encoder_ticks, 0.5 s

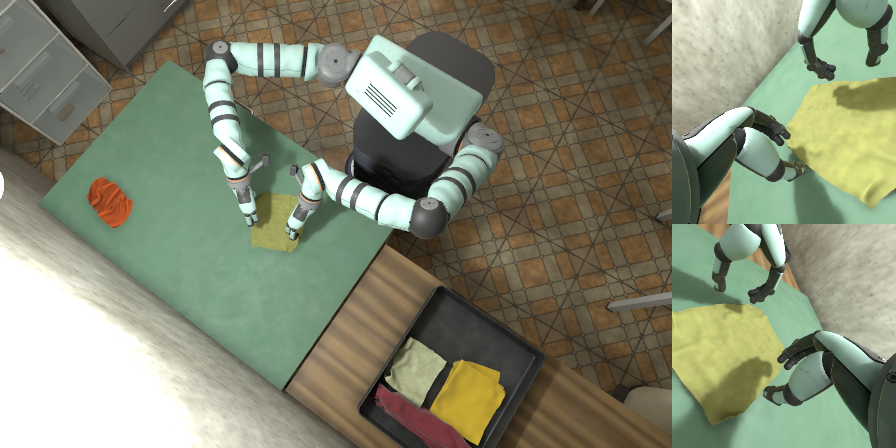R joints 104 84 -66 109 111 -63 27, 619 -200 47, 1 1 -100, 74 67 2, 36, tips 12 15 104, 18 63 105, 3 64 105. L joints 142 32 -97 98 103 -91 130, 581 -72 48, 1 0 -100, -100 -6 -2, 36, tips 13 -15 105, 18 -64 105, 3 -64 105. Torso joints 39. Base. Camera 761 195 1245, -20 -15 -97, -57 82 -1
3226,3008,1293,3291,3310,1328,2350,36,12,15,104,18,63,105,3,64,105,3663,2414,943,3162,3224,1012,3527,36,13,-15,105,18,-64,105,3,-64,105,39,0,0,2048

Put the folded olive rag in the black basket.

3206,2972,1284,3283,3255,1355,2368,36,12,15,104,18,63,105,3,64,105,3652,2364,923,3128,3221,1007,3580,36,12,-15,105,18,-64,105,3,-64,105,39,0,0,2048
